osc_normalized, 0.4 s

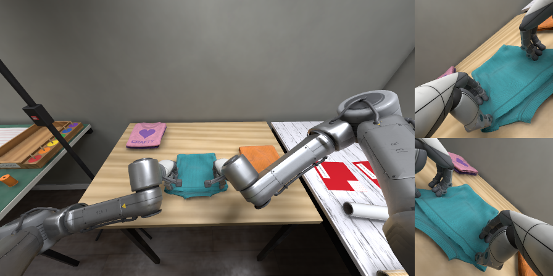R 494 -61 23, 0 0 -100, 99 17 0, 30, tips 15 28 134, 25 74 136, 6 74 135, -11 74 131. L 495 132 23, 0 0 -100, -100 9 0, 30, tips 15 -28 134, 25 -74 135, 6 -74 135, -12 -74 131. Base. Camera 139 -2 559, 76 -2 -65, -3 -100 0

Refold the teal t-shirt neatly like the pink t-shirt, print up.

[0.009, 0.002, 0.013, 0.000, 0.000, 0.000, 0.60, 0.004, 0.057, -0.009, 0.000, -0.027, -0.009, 0.001, -0.022, -0.006, 0.000, -0.036, 0.000, 0.014, -0.003, 0.016, 0.000, 0.000, 0.000, 0.49, 0.009, -0.051, -0.008, -0.006, 0.025, -0.005, 0.000, 0.018, -0.005, 0.000, 0.032, 0.000, 0.000, 0.000, 0.000]
